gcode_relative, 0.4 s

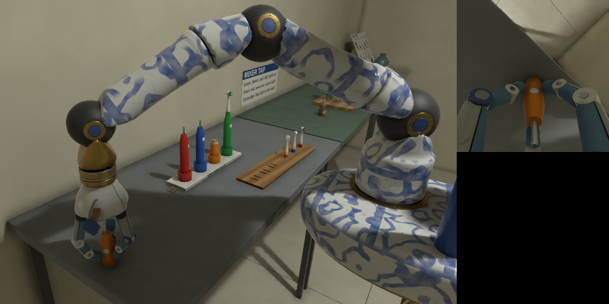R 485 411 834, 0 0 -100, 98 17 0, 24, tips 0 -19 146, 19 10 146, -17 10 147. Base. Camera 40 739 1274, 46 -79 -41, -86 -51 4

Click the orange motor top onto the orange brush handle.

G91 G1 X0.0 Y0.0 Z0.0 A0.0 B0.0 C0.0 S4.1
M100 (thumb) 0.0 18.8 -10.3
M100 (index) -22.6 -12.6 -14.5
M100 (middle) 23.3 -13.9 -16.4
